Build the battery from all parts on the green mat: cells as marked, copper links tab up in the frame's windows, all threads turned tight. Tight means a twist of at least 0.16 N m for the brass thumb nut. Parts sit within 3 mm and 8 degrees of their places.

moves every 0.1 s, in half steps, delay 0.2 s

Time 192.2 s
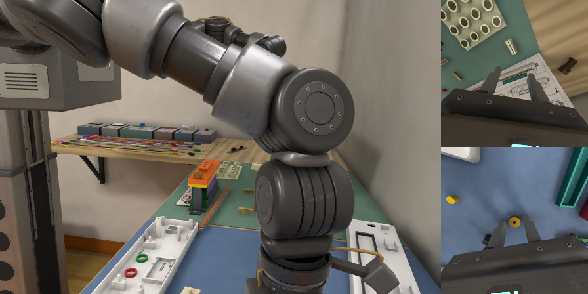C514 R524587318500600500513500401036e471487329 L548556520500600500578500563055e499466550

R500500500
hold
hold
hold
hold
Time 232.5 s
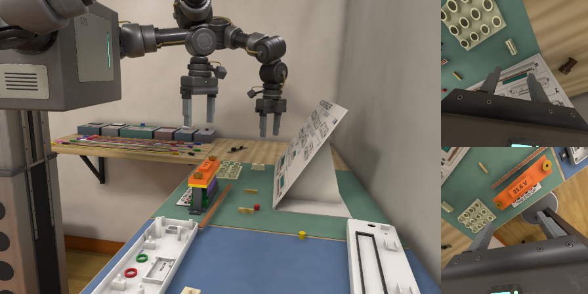C514 R489538465500600500443499418089e492448408 L548556520500600500578500563055e499466550

hold
R500502500
hold
hold
hold
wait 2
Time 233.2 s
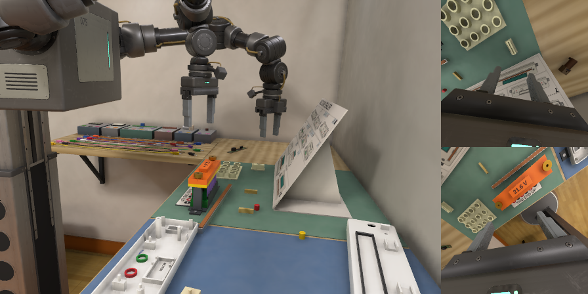C514 R489539465500600500443499418089e492448408 L548556520500600500578500563055e499466550

hold
hold
hold
hold
hold
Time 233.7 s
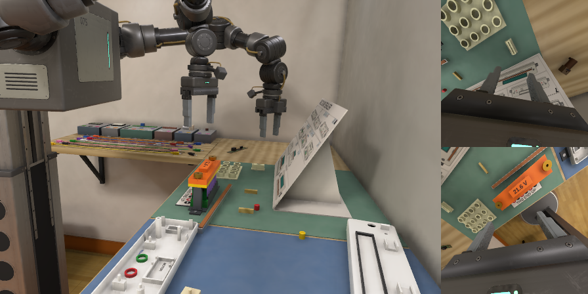C514 R489539465500600500443499418089e492448408 L548556520500600500578500563055e499466550

done
